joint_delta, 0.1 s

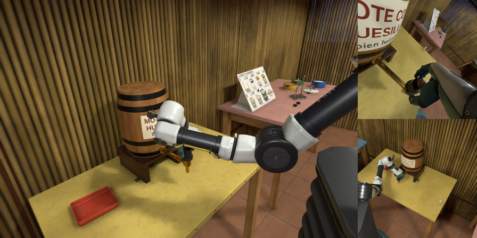R joints 33 -1 65 -38 -106 98, 505 -327 182, 0 0 -100, -27 -96 0, 49, tips 15 15 124, 24 78 126, 6 79 126, -10 41 65, -21 39 60. Torso joints 456. Base. Camera 288 333 621, 32 -86 -40, -94 -33 -5

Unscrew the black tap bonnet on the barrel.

R501500498500500501497t500503500i500497500m500497500r500500499l500500500 B500500500
